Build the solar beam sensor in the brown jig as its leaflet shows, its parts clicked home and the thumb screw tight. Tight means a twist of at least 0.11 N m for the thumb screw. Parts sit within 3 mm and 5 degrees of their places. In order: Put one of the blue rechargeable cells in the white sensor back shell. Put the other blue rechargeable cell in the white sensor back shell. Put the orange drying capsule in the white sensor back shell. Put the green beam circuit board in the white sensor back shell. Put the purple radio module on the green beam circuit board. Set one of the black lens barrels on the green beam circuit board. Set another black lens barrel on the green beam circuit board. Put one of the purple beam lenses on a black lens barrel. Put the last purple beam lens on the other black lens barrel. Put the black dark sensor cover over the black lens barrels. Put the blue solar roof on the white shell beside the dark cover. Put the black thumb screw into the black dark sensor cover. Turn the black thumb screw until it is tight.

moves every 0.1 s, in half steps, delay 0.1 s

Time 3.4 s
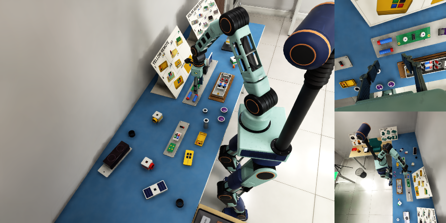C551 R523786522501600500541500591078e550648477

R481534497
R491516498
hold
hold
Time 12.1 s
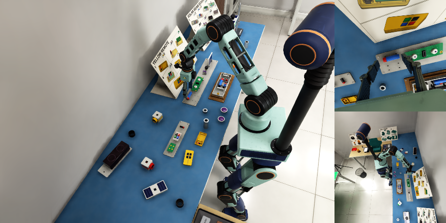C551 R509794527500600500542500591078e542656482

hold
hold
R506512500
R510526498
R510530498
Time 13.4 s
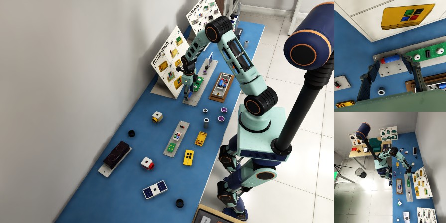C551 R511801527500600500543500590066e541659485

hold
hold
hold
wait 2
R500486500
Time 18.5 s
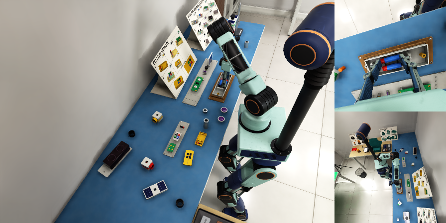C551 R572799549500600500458500409065e544666494

hold
hold
R500498500
R500486500
R500474503500496500469
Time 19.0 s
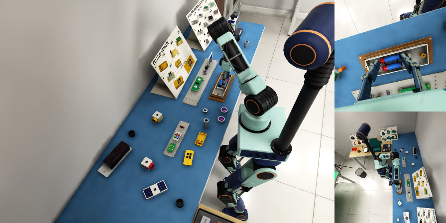C551 R573798549500600500458500409073e544665493

R509468519500476500500
R519468539500450500500
R529480557500430500500
R534490569500420500500
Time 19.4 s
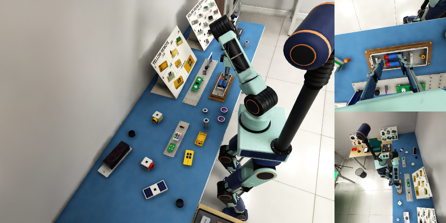C551 R575792555500600500482500402042e550664495

R536498573500416500500
R536500573500416500500
R537500575500414500500
R536500573501414501500
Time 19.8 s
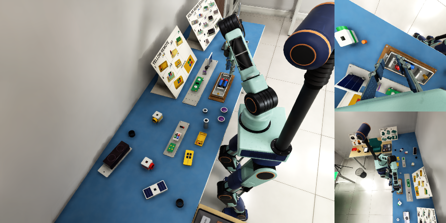C551 R582791568500600499537499407042e558668503

R534500572503414500500
R534502572503416500500
R530506565501426501500
R527510554501438501500
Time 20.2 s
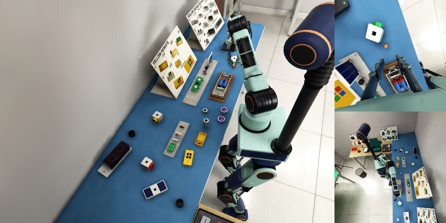C551 R591791586500600499589500455042e573680513

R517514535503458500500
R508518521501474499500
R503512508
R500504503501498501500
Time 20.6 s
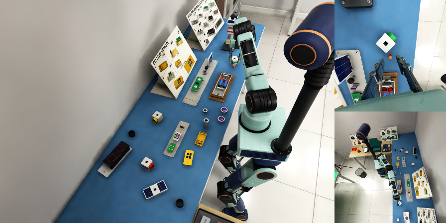C551 R595795593500600499598499482042e577687516

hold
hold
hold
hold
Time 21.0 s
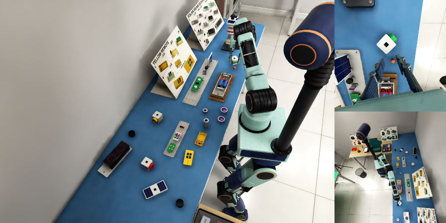C551 R595795593500600500598500482042e578686516

R499516489500500500488
R498532482
R498534487500500497500
R500526497
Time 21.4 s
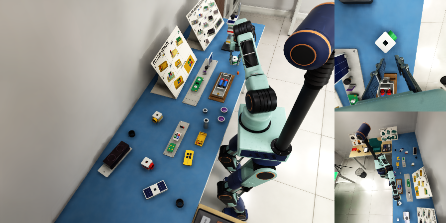C551 R594799591500600500598500482030e577687516

R501516499500500500500
hold
R501502501
hold
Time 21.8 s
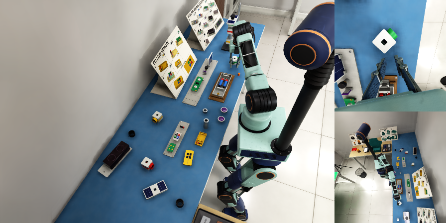C551 R594802590500600500598500482030e577688516

R500500500500500500480
hold
hold
hold
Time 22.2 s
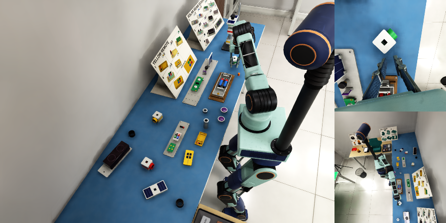C551 R594802591500600500598500482014e577688516

hold
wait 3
R500500500500500500532
hold
hold
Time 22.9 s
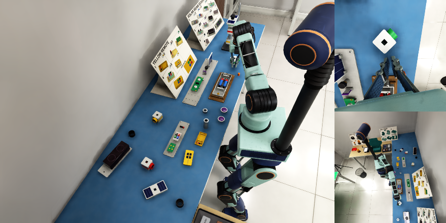C551 R594802591500600500598500482015e577688516

hold
hold
hold
R500492500
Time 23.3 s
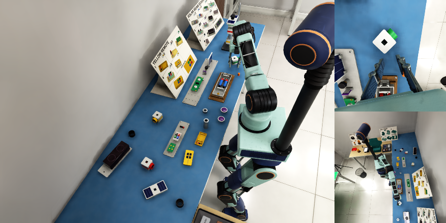C551 R594802591500600500598500482042e577688516

R500476500
R501464501
R502460504
R500474508
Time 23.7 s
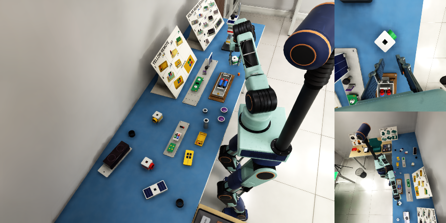C551 R595795591500600500598500482042e577684515

R501494511
R502506507
R500506503
hold
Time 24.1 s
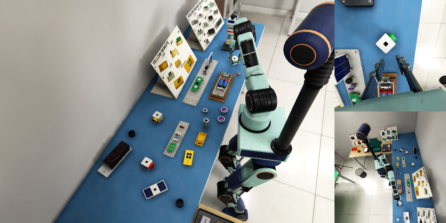C551 R595795593500600500598500482042e577686516

hold
hold
R500500500
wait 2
R505496488500518500500
R509492476500538500500
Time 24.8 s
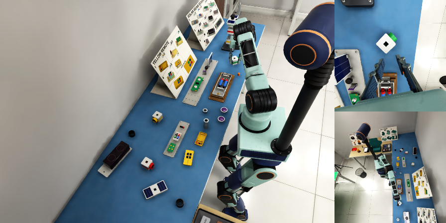C551 R595794592500600500597500477042e577685515

R511492461500556500500
R516494453500572500500
R517498448500578500500
R519500447500578500500
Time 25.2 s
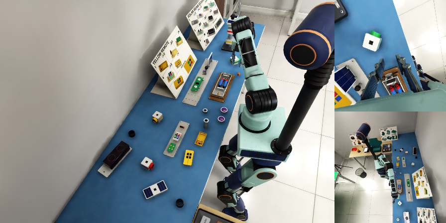C551 R598793582500600500574500433042e573677511

R515502454499568501500
R512504463499556501500
R509508473499540499500
R506506481499526499500
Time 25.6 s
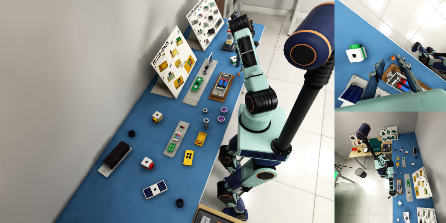C551 R601794573500600500539500408042e570673509

R502504491
R501502499500502500500
hold
hold
hold
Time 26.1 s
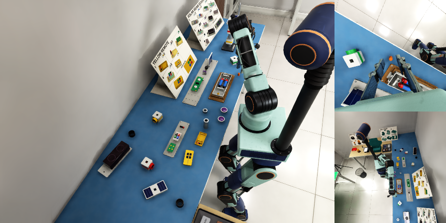C551 R601795572500600500534500406042e569673508

R491516498500500500488
R483530495
R486534495
R496526499
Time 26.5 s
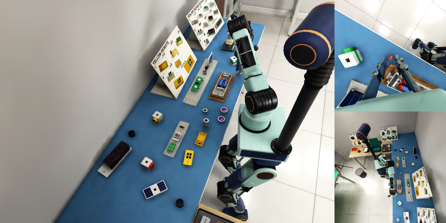C551 R599800572500600500534500406030e568675509

R501516499
hold
R500500500
R499500501499500501480
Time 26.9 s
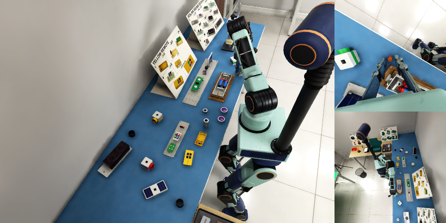C551 R599802571500600500534500406030e569676510

hold
hold
hold
hold
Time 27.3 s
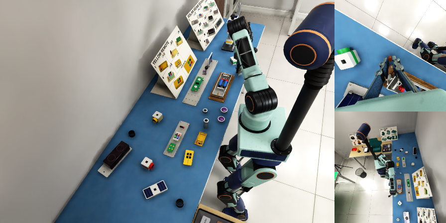C551 R599802572500600499534500406013e569676510

hold
R500500500500500500496
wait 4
R500490500
R499476499500496500500
R491446495500480500500
R477424490501462499500
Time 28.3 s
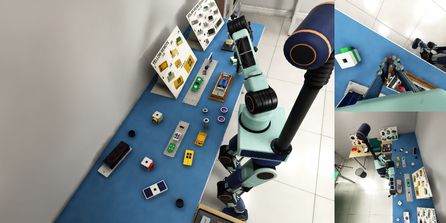C551 R598798571499600500536500407013e569672508

R441436473499440499500
R409464457499424499500
R406494458499426499500
R421512465499438499500
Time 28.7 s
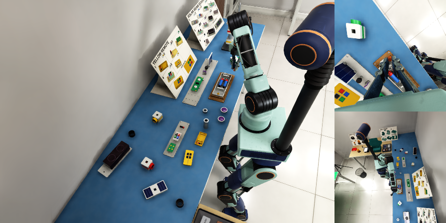C551 R584787565500600500575500434013e563661498

R448524477499458501500
R474528487499476501500
R493518496
hold
